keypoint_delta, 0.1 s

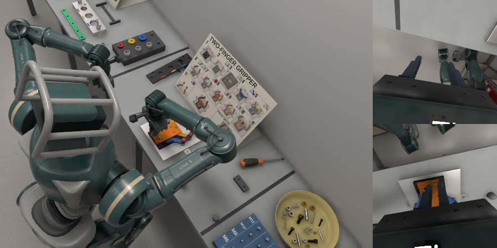R 14 1133 676, 1 100 0, -58 0 81, 15. L -198 1089 823, 0 100 0, 56 0 -83, 65. Base. Camera 1995, 11 84 53, 99 -13 0

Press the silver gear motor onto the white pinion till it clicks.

R512490485496500497496500497 L500500500 B500500500
